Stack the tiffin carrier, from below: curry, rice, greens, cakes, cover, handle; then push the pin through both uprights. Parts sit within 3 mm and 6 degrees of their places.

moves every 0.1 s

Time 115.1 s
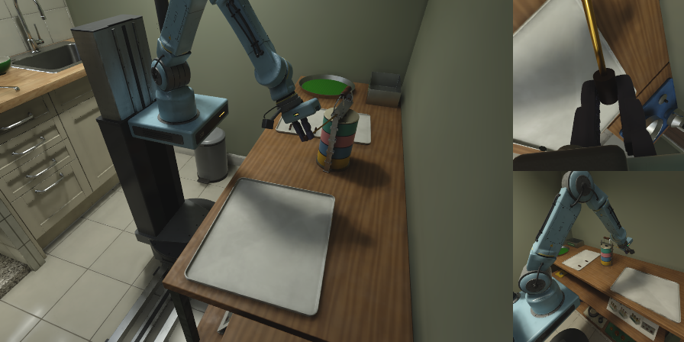C538 R534612427546582466565443450014e462515476

R524499487500482499500e486520459
R525499488500482499500
R526499490500482499500
R526499492500482499500
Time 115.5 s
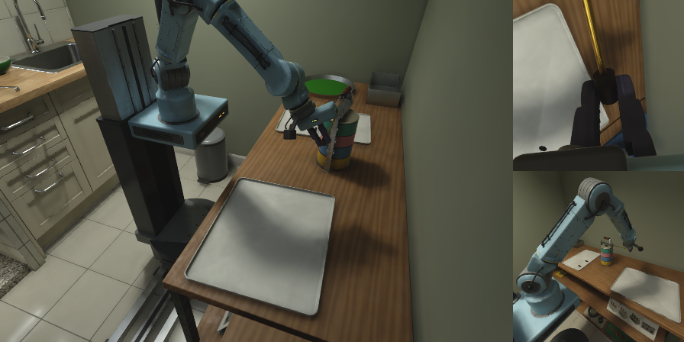C538 R544612421553582480576443469014e456525458

R511499498500493499500
R490500506500508499500
R477499512500516500500
R475500514500518501500
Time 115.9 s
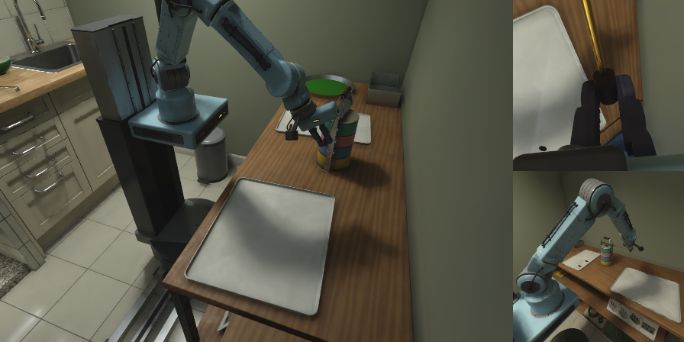C538 R544612421554582479575442468014e457523461

R476500516500518501500
R477500517500518500500
R479500518500517500500
R482500518500515500500
